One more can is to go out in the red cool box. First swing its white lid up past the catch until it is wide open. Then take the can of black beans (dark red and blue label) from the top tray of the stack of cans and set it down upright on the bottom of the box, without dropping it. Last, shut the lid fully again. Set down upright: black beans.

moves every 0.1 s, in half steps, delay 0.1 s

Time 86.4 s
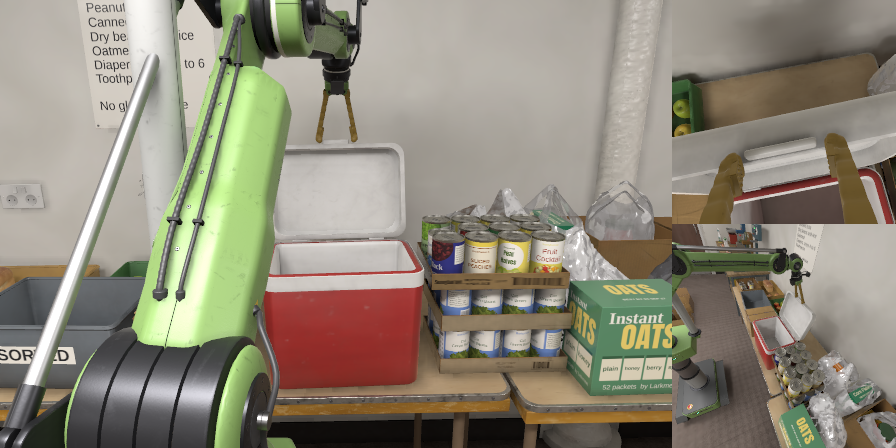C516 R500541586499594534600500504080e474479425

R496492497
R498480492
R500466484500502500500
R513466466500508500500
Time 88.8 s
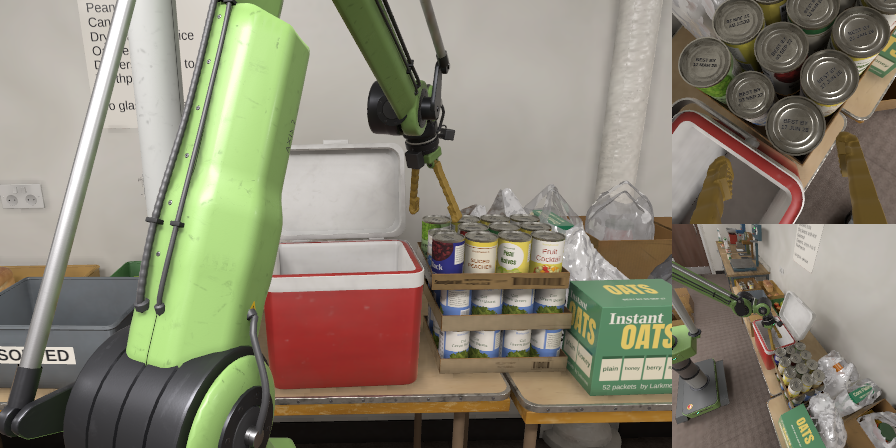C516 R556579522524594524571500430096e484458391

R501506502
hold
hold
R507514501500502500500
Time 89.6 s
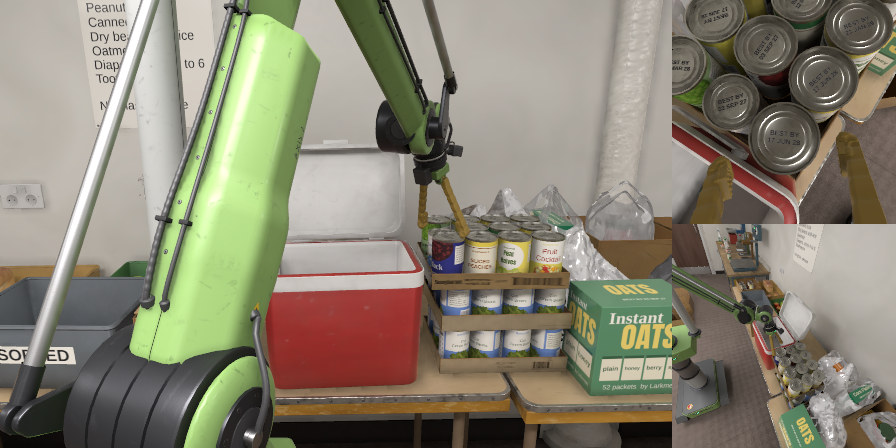C516 R562588522524594523570500428096e488461396

R512544509
R507540510
R507534508
R503518505
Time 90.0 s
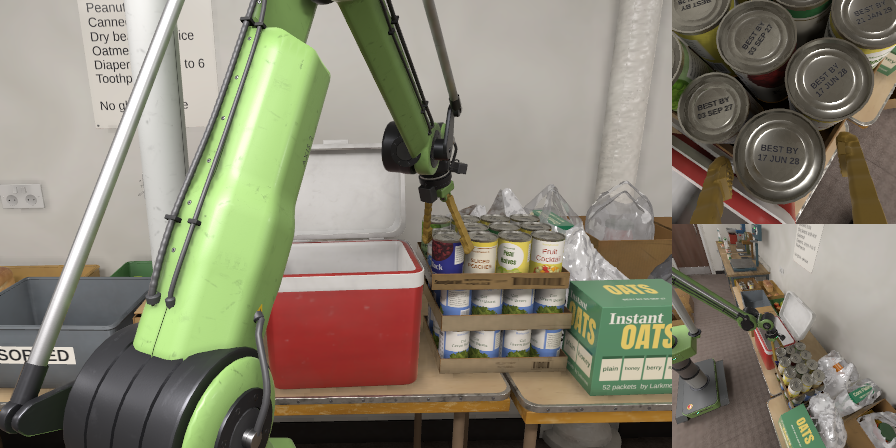C516 R565597524524594523570500428096e492465402

R499504503
hold
R497498499500502500467
R497498499
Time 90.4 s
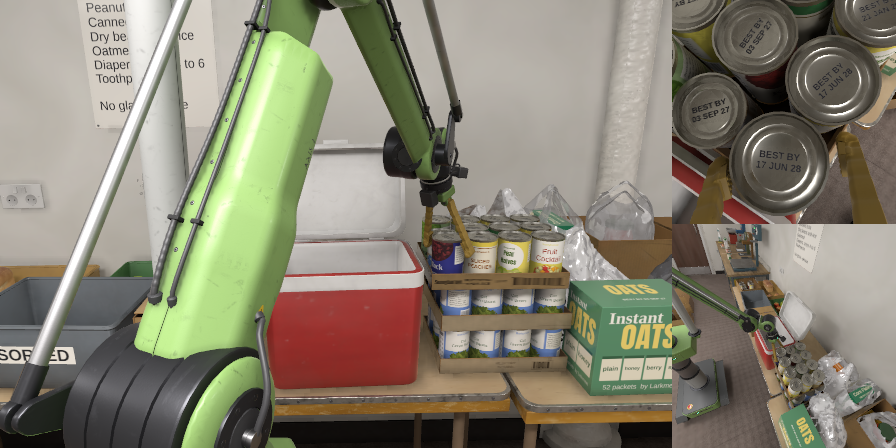C516 R565599525524594523570500428096e493467404

hold
hold
hold
hold
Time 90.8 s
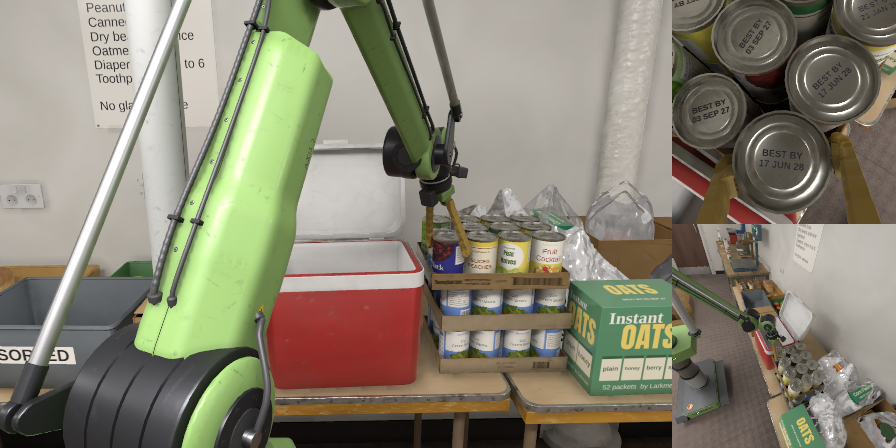C516 R565599525524594523569500428083e492466404

hold
hold
hold
hold
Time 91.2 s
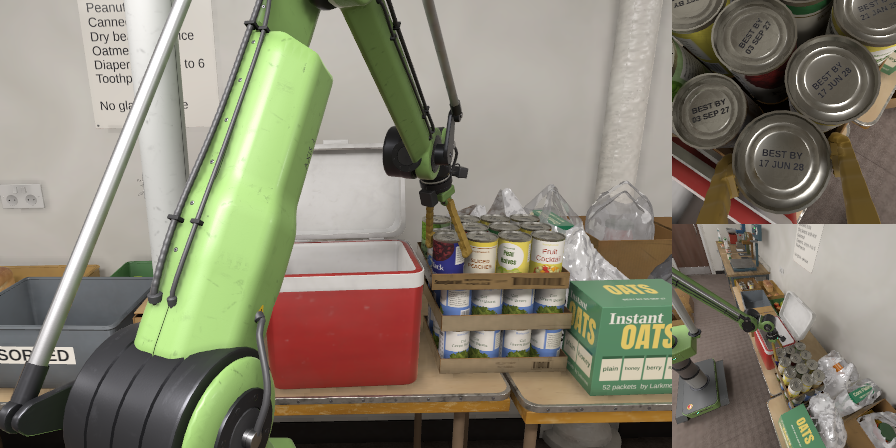C516 R565599525524594523569500428082e492466404

R497476499
R496450497
R493426495
R491412496
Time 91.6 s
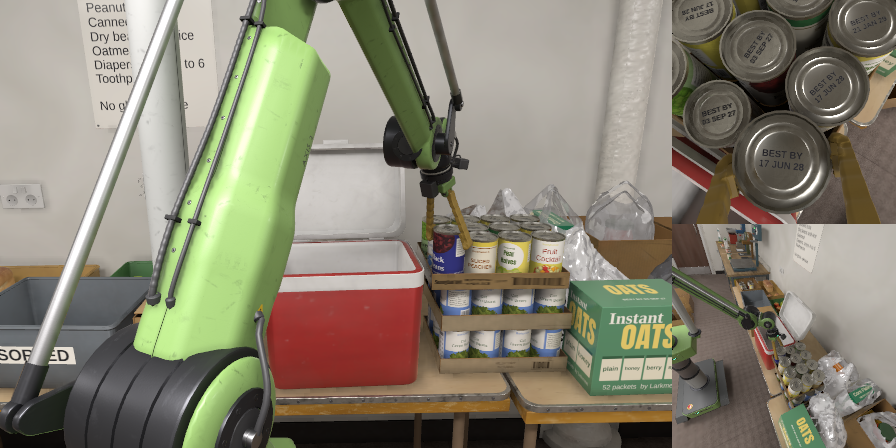C516 R565592524524594523569500428083e491465401

R491406496
R487408498
R469420505502506499500
R446436513502516499500
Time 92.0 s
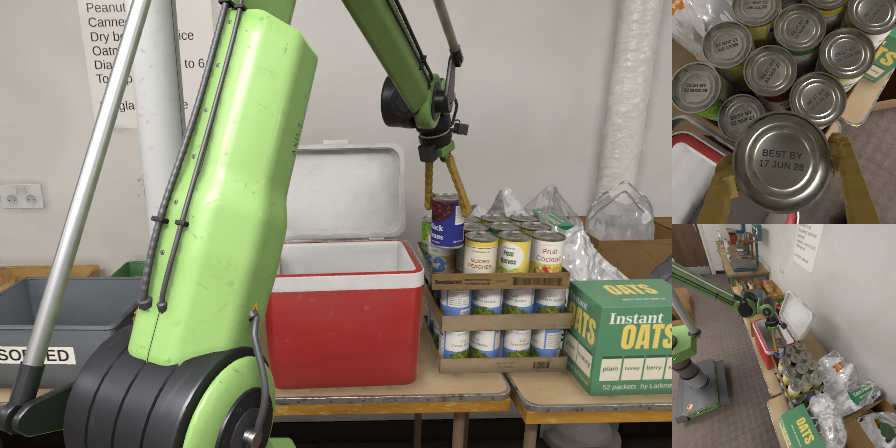C516 R563573524524594523569500427082e487459393

R420470525499524498500
R405502531500528500500
R399516536500530500500
R397516533500530500500
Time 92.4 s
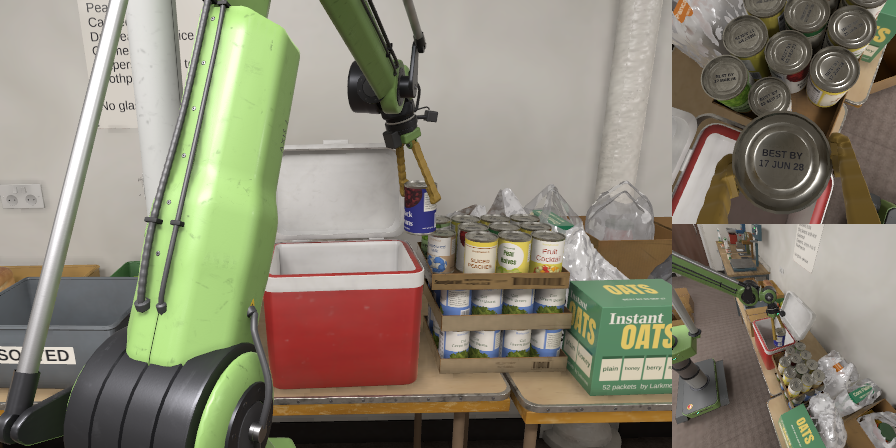C516 R546569530529594518554500416082e481458393

R402516533501528502500
R410516531501526502500
R426512524501522502500
R444508519500516500500
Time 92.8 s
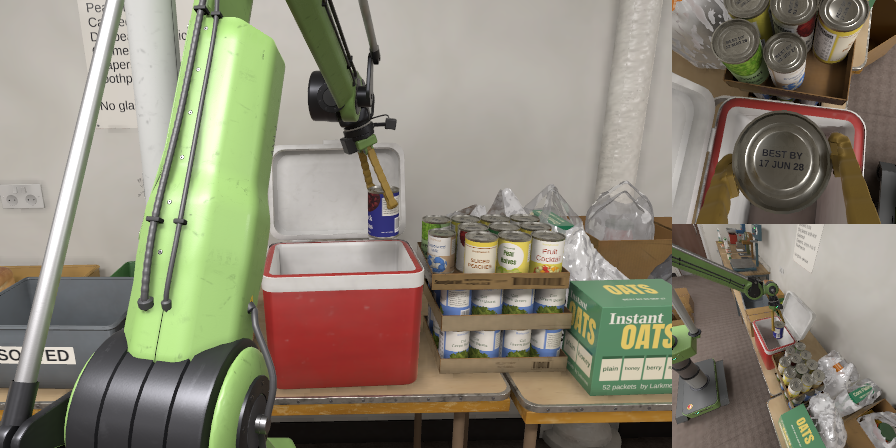C516 R526573537532594512535500406082e474461401

R471502509
hold
R499496498501500502500
R497494499
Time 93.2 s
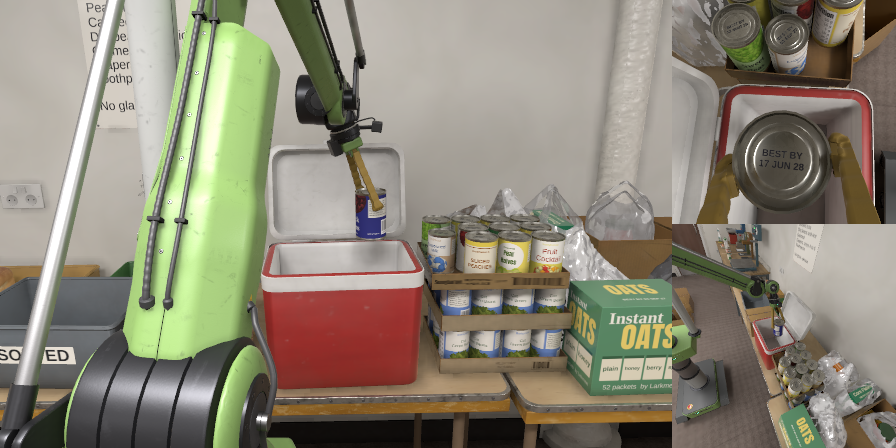C516 R521574539533594510530500405082e472463404

R496498500
R497518499
R497542499
R497564499
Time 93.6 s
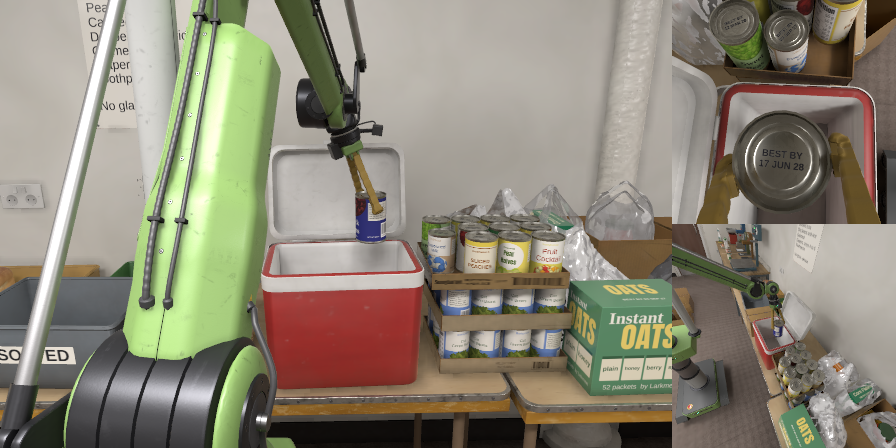C516 R521577539532594510530500405082e473463405

R497578499
R497590499
R497594499
R497594499
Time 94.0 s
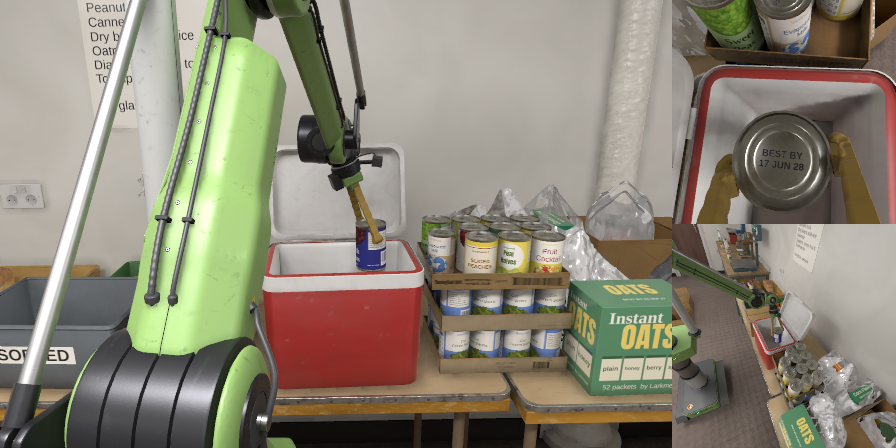C516 R521599539533594510530500405082e474470414

R497594499
R497596499
R497596499
R497596499
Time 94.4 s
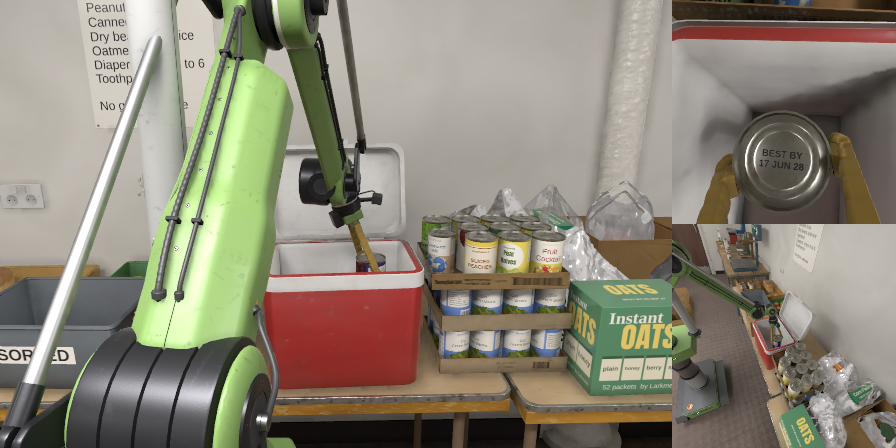C516 R521619539533594510530500405082e476476422

R497594499
R497590499
R497582499
R496564497
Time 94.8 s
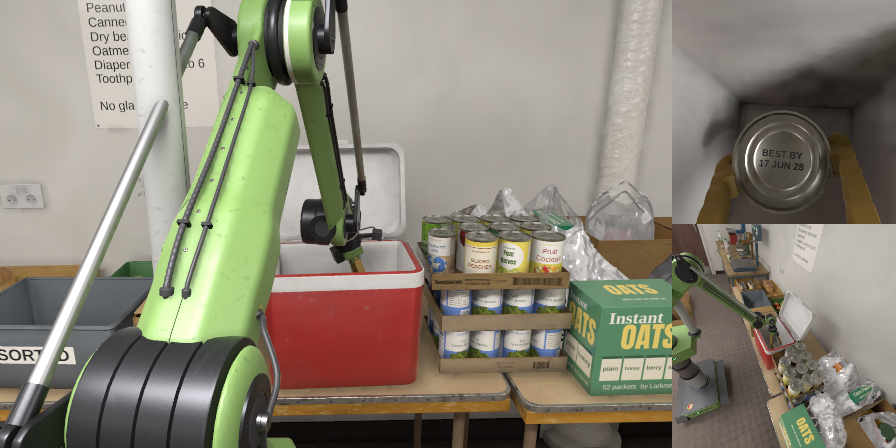C516 R521640539533594510530500405082e478488433

R497546499
R497528499
R497516499
R497512499
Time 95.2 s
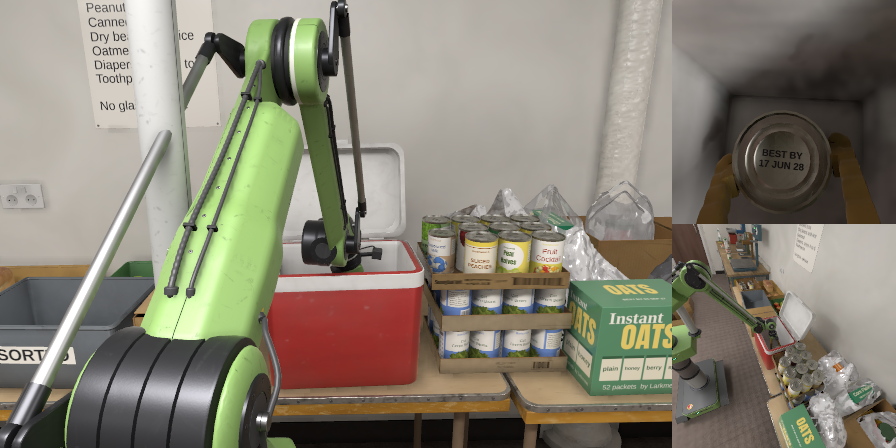C516 R521651539532594510530500405082e479495439

R497510499
R497508499
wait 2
R497510499500500500513
R497508499
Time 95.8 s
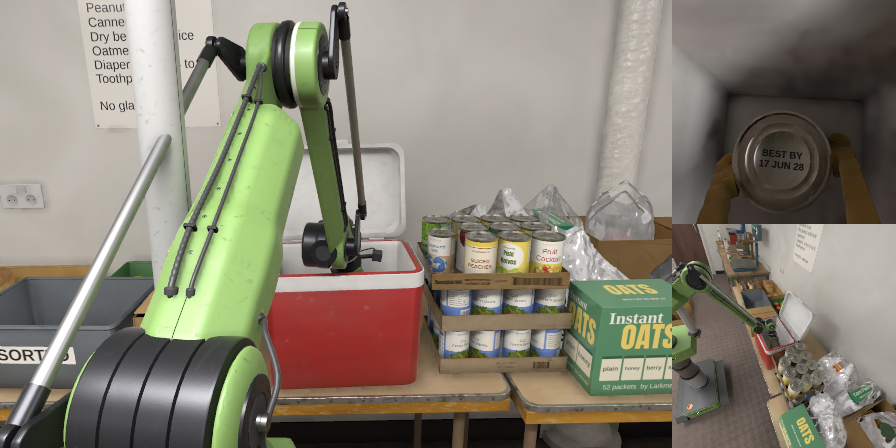C516 R521651539532594510530500405082e479496440

R497506499
hold
R497498499
R497490499
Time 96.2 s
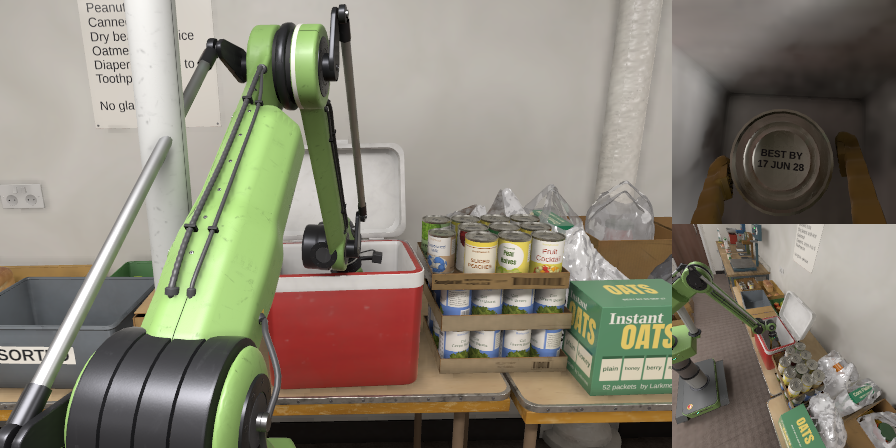C516 R521652539532594510530500405096e479497440

R497476499
R495458498
R492436498
R491418500
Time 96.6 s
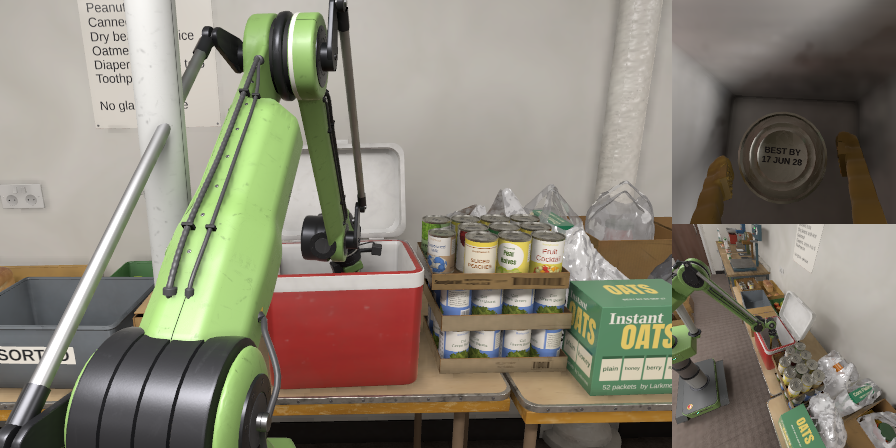C516 R520646538532594510530500405096e478493438

R492404498
R492400498
R489398501502496499500
R489396506502492499500
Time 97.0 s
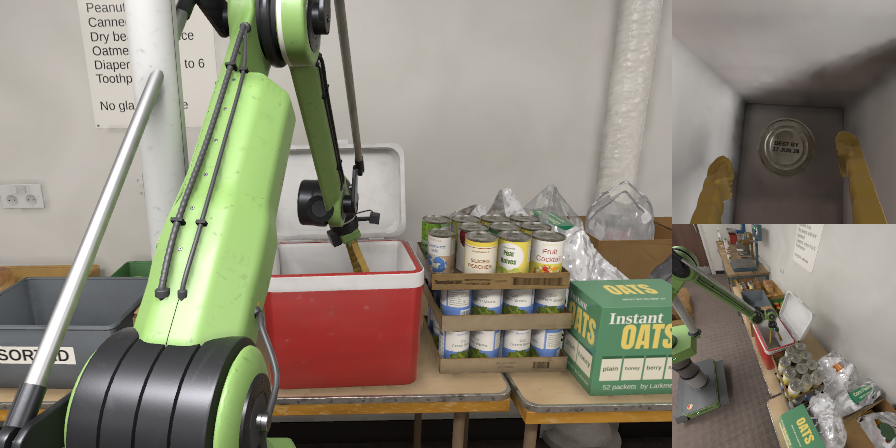C516 R519625538532594510530500405096e476482428

R491396512500484500500
R492400518500476500500
R492400523501468497500
R491398525501464497500
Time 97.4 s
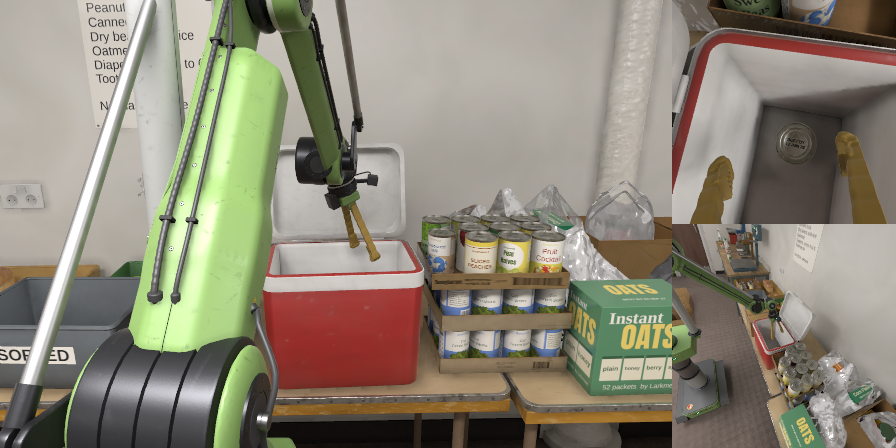C516 R517603541530594514543500410096e474472417

R492400527502464499500
R493400529502464499500
R492400527502464499500
R490402528502464499500
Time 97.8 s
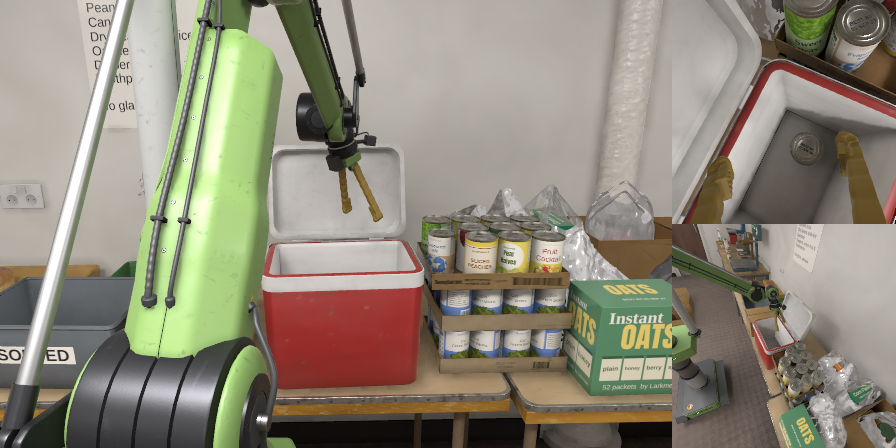C516 R516580547525594521566499425096e473465408

R493400529502462499500
R492400527502462499500
R490400528503464501500
R489402531503464501500
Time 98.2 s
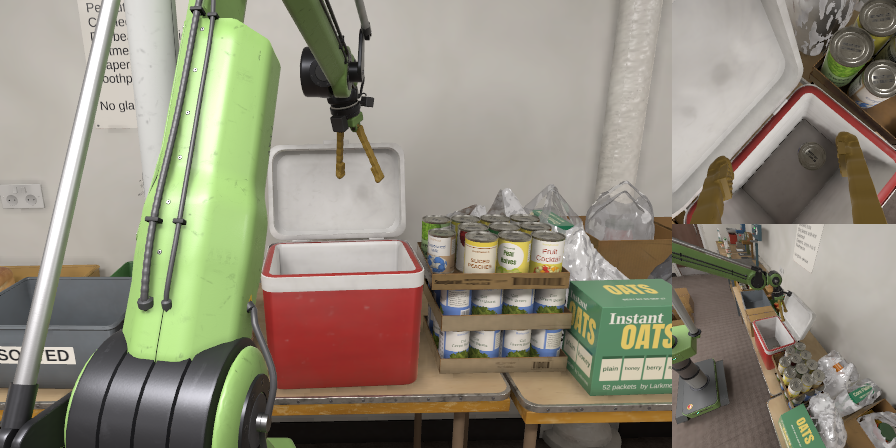C516 R514558553518594528584499446096e473461402

R485406540502460499500
R480412547502460499500
R471422561502460499500
R466434571502460499500
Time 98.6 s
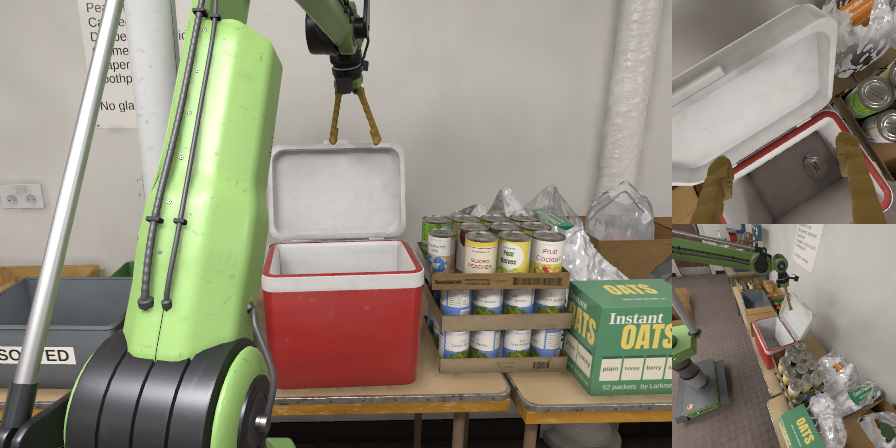C516 R511536563508594532597500476096e474463405

R458456582503462501500
R456476583503468501500
R462492573503476501500
R469502556503482501500
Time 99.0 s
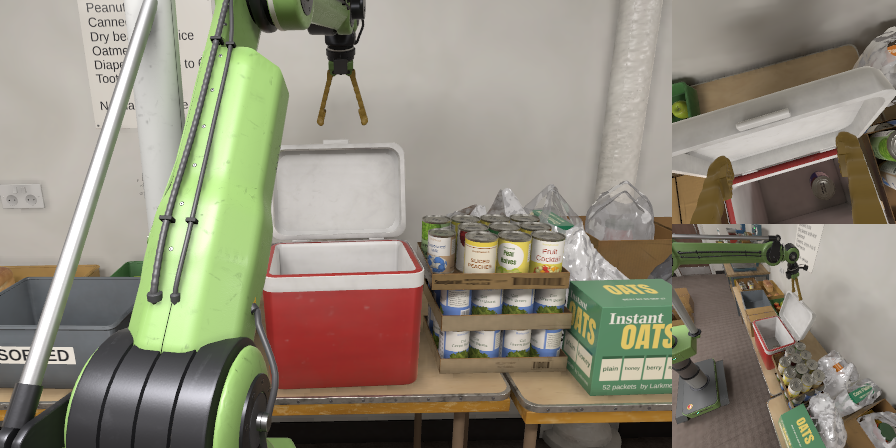C516 R503529578501595533600500498096e474471416

R480504531
hold
R496498500502500499500
hold
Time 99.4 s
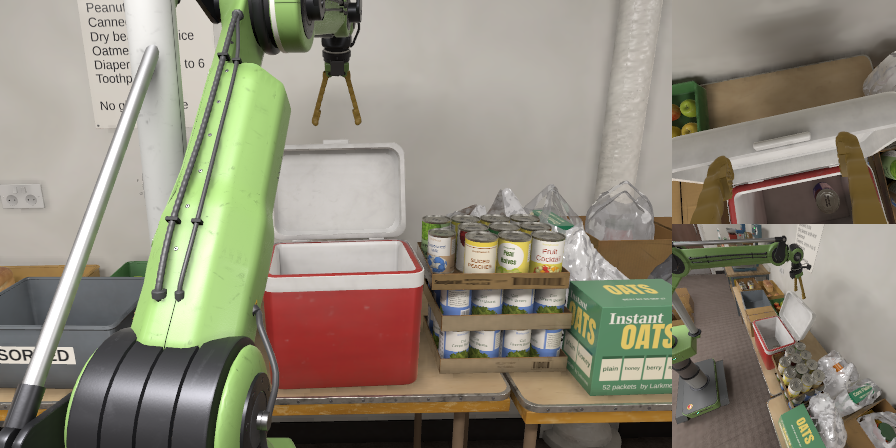C516 R501530584499594533600500504096e474478424

R496502502502500499494
R498516508
R499528514
R499538519
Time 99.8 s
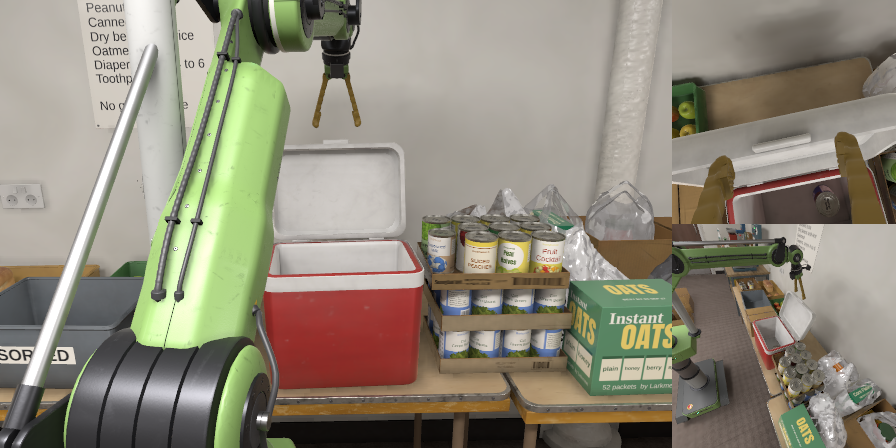C516 R501532585499594534600500504091e474478424

R497538515
R497536511
R496532509
R496518505
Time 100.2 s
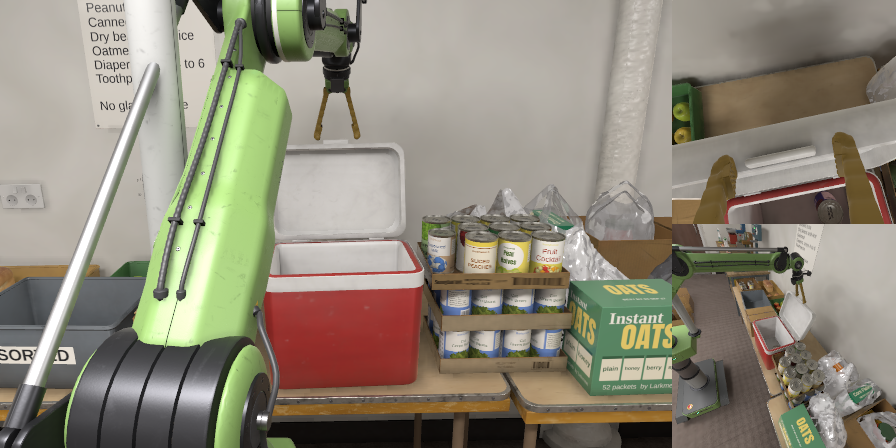C516 R501541588499594534600500504090e475480427

R497504499
hold
R497498499498500501460
hold
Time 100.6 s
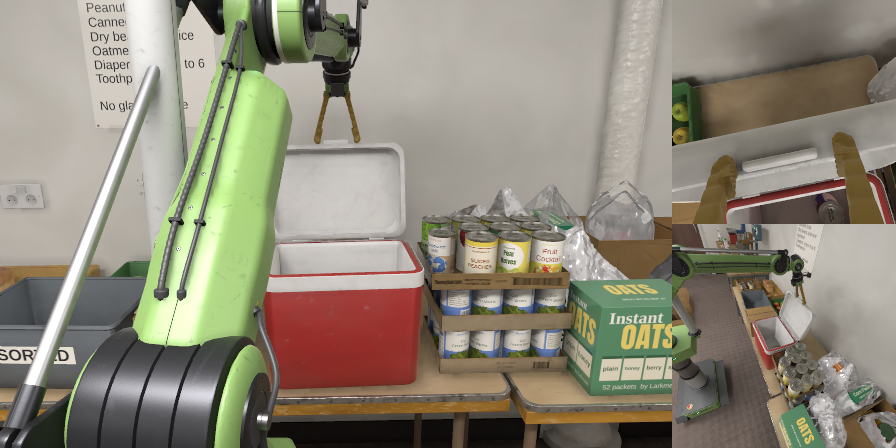C516 R501542589499594534600500504090e475481427

hold
hold
hold
R498500501
hold
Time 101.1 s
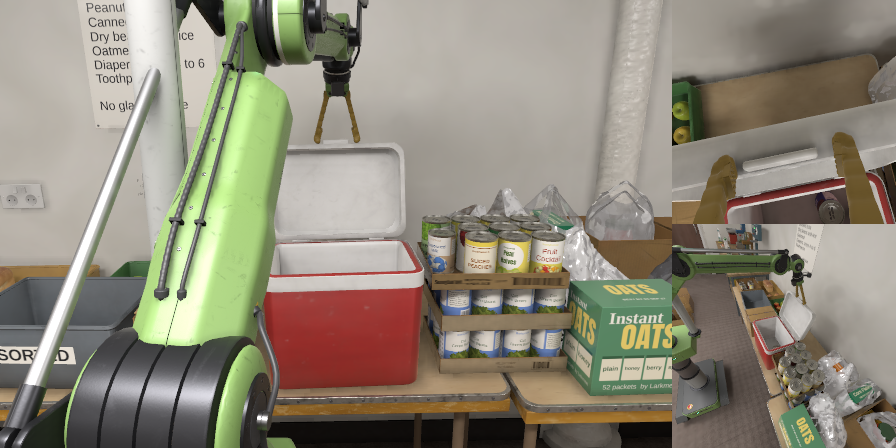C516 R501542589499594534600500504088e475481428

hold
hold
hold
hold
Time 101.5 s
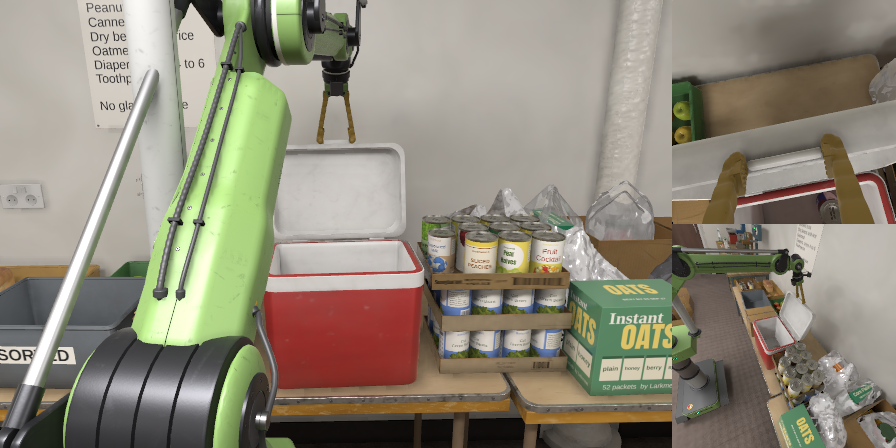C516 R500542589499594534600500504070e475482428

R502502499
hold
hold
R503498480
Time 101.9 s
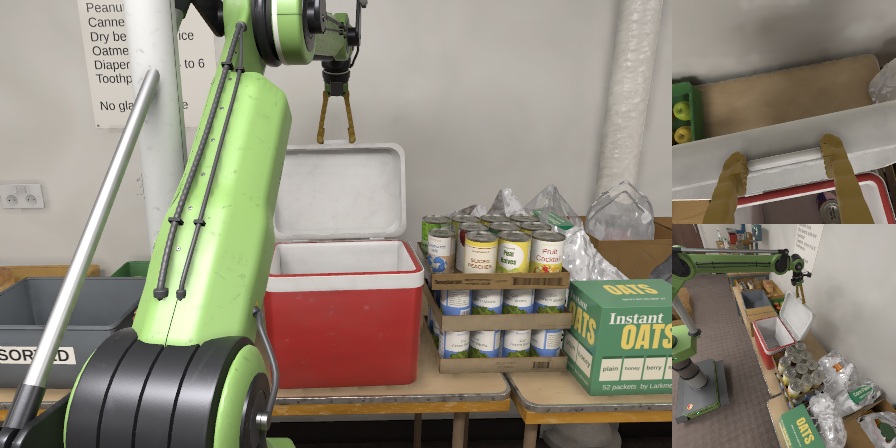C516 R500542589499594534600500504069e475482428

R503494460
R505492438
R506494426
R506498415
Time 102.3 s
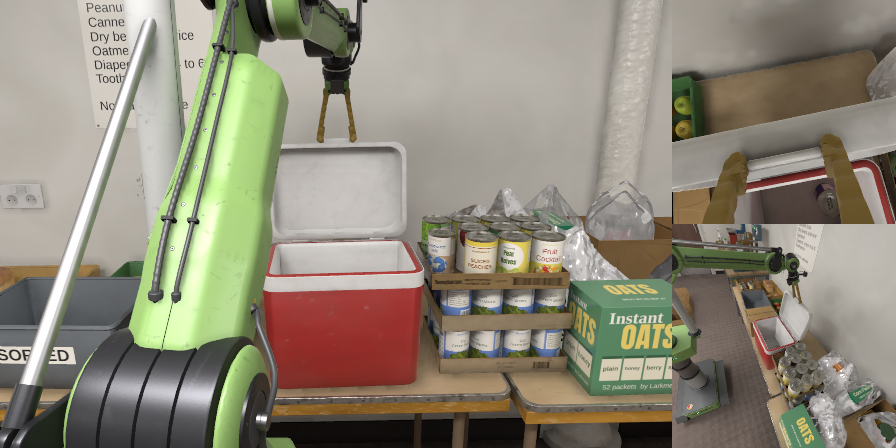C516 R500540579498594535600500504069e474474420

R506502410
R505510409495500498500
R506516410492500498500
R506522410492500498500
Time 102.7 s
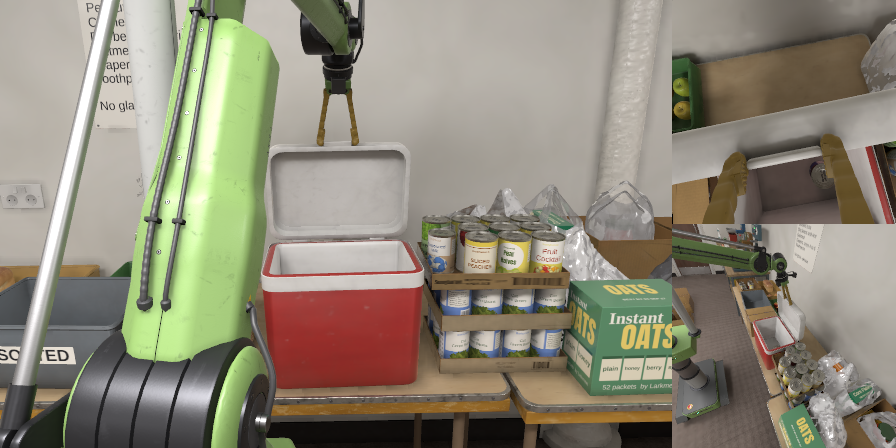C516 R501541559499594534600500504069e473462402

R505528413493500499500
R505534416493500499500
R506538422491500500500
R504536436
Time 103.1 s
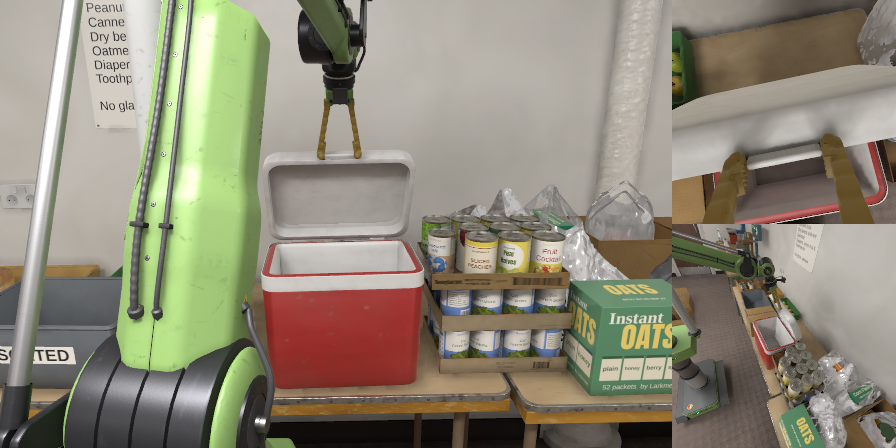C516 R502547540499595530600500504069e471455388

R503530451495500498500
R502518474
hold
R500500500
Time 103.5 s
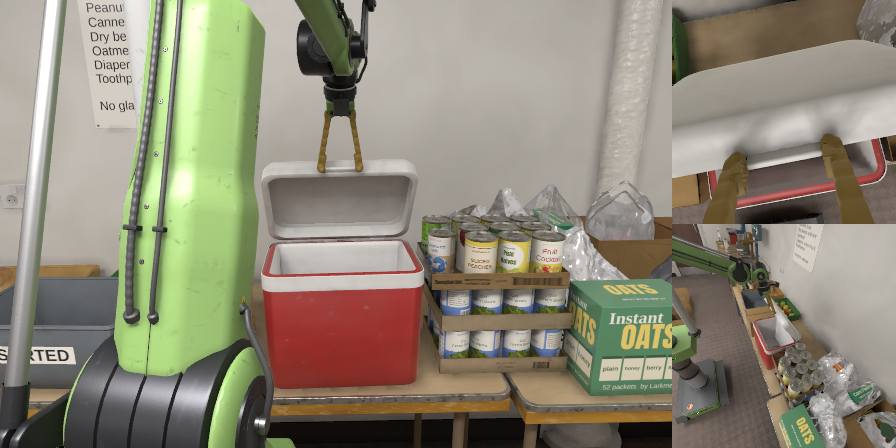C516 R502552532499596528600500504069e470452382

hold
R501502497
R501514481
R502530462497500499500
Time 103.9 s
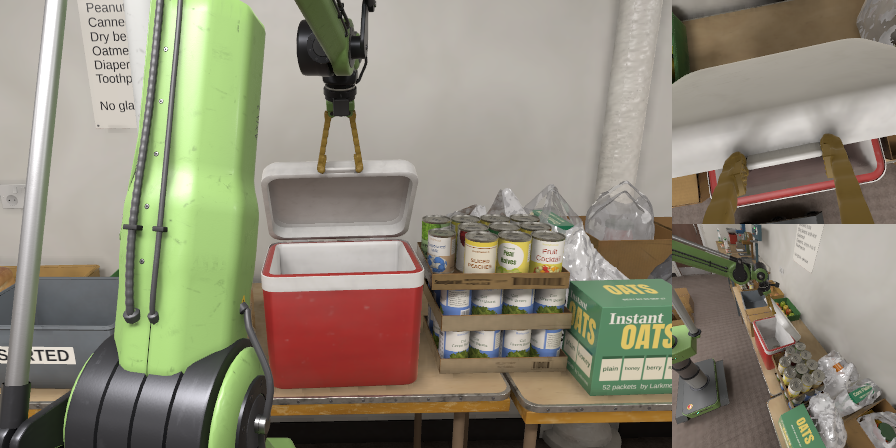C516 R502552531499596528600500504069e470452382

R503546446
R503558439
R503570439497500499500
R503576442498500501500
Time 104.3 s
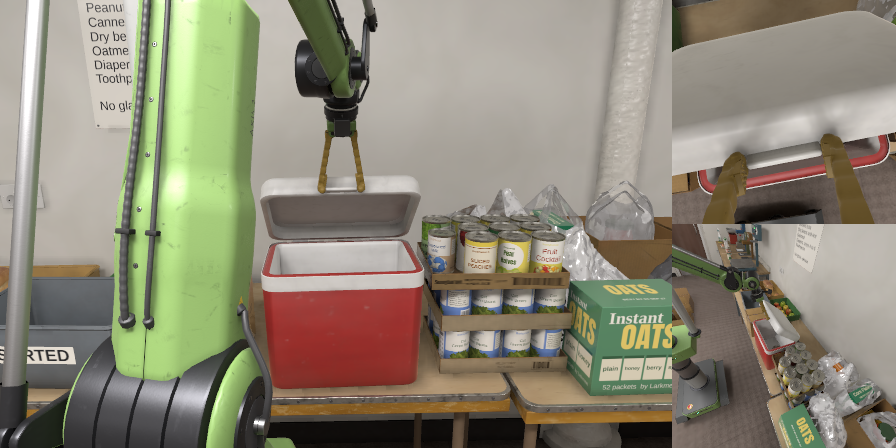C516 R503563519499596529600500504069e470450375

R505582450500500500500
R504584457503500501500
R503588464504500500500
R501588472504502500500
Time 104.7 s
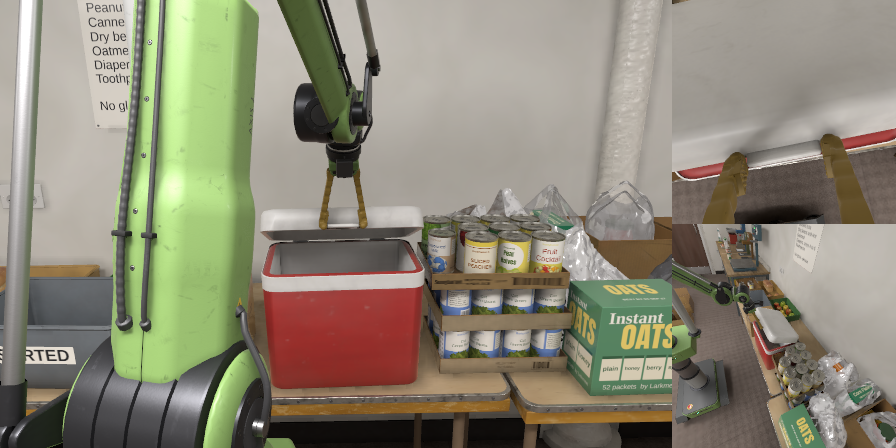C516 R503581508499594533600500504069e470449372

R500582479505502502500
R501574488505500502500
R499556494504500500500
R499538498
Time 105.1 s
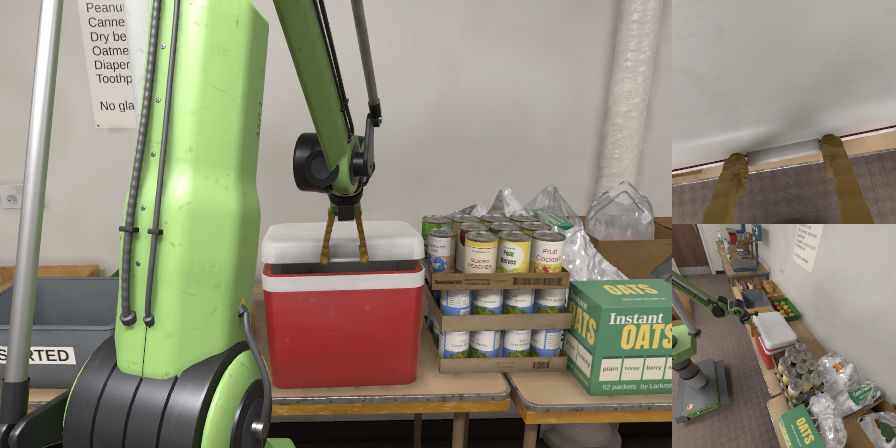C516 R504598503498592540600500504069e472451377

R498526501500500500500
R498522501
R499518503
R499516503
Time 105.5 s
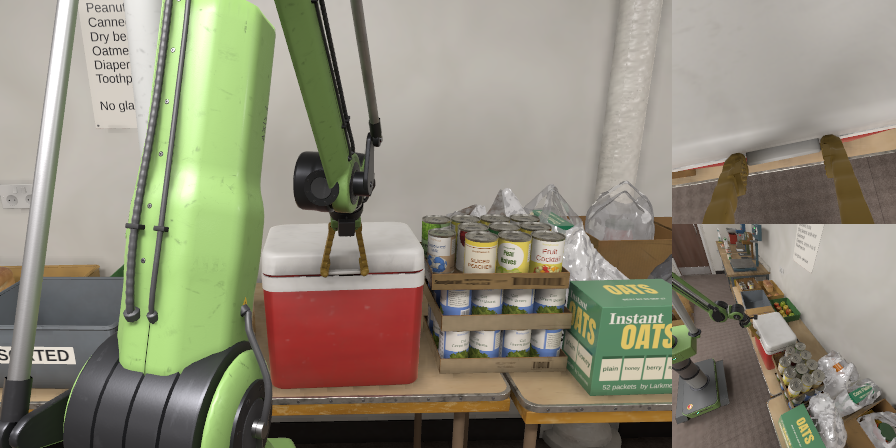C516 R504604503498591541600500504069e474452382

R499512503
hold
hold
R498512501497500499527
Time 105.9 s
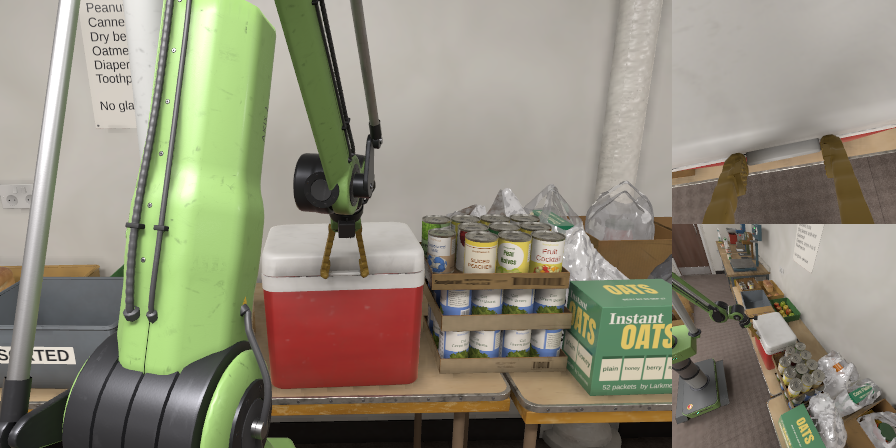C516 R504604503498591541600500504069e474453383

R500510500
hold
R500508500
R496498497500500500500
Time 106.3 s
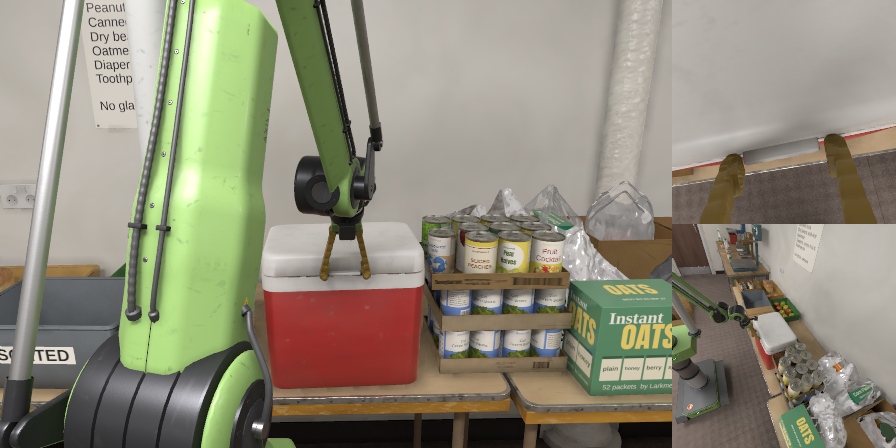C516 R504606503498591540600500504079e474453383

R495494496
R498484483
R499472469
R499454453
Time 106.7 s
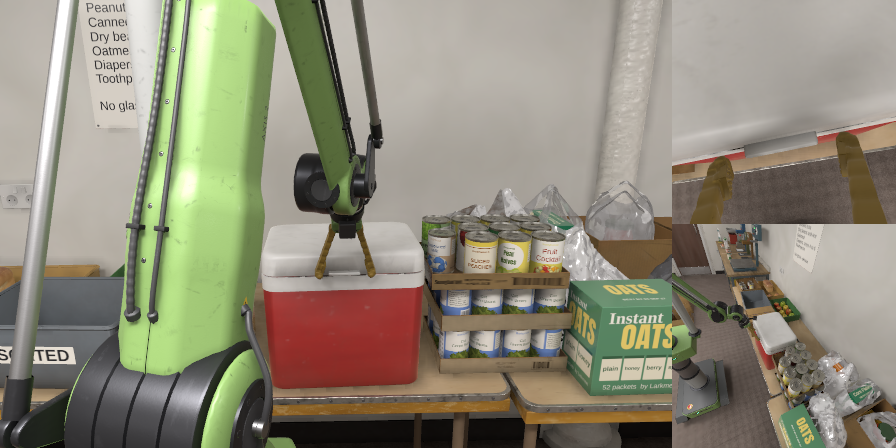C516 R504603500498591540600500504096e474452381

R500442445
R499432444
R500430445
R499442455
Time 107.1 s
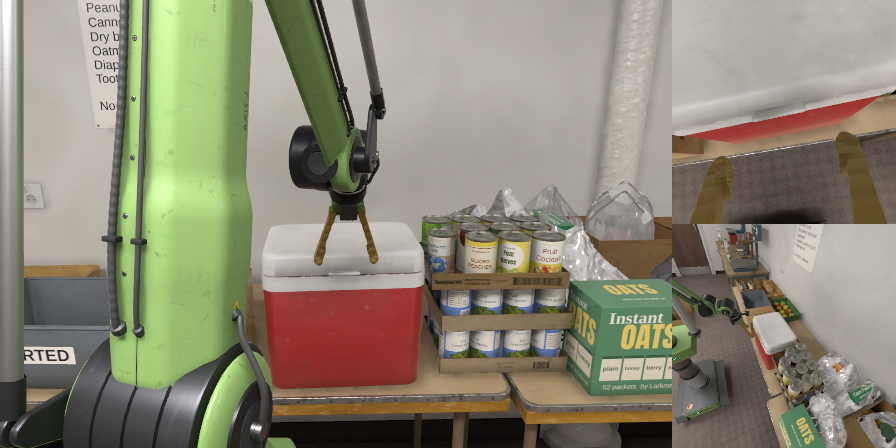C516 R504590488498591540600500504096e469447363

R498458467
R499478485
R498492496
hold
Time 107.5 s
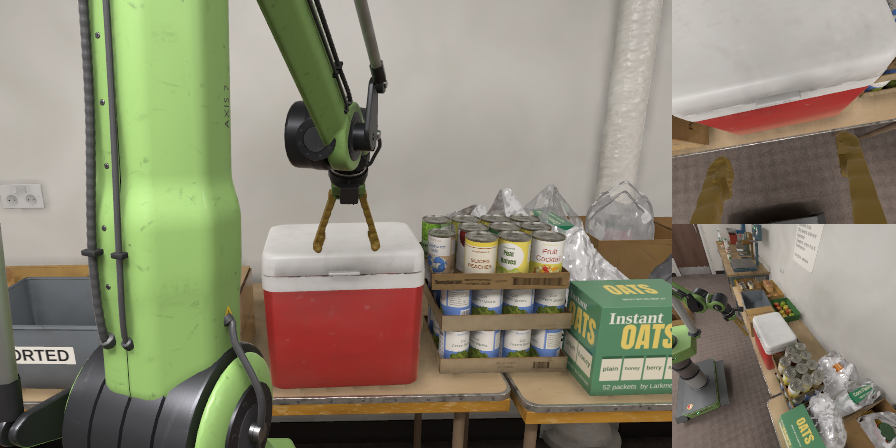C516 R505583482498591541600500504096e465445350

hold
hold
hold
hold
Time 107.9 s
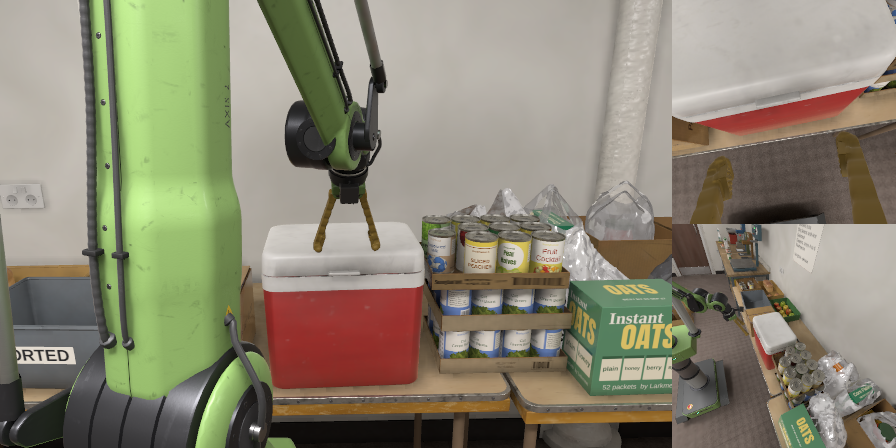C516 R505583482498591541600500504096e465445349

hold
hold
hold
hold
